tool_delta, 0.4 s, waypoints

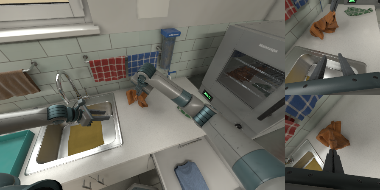R -26 525 536, -18 91 38, 80 36 -49, 3. L -233 585 401, 53 71 46, 66 0 -75, 44. Base. Head 8 45. Camera 1629, 0 71 71, 100 0 0

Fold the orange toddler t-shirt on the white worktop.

R512496455508510464503 L500500500 B500500500
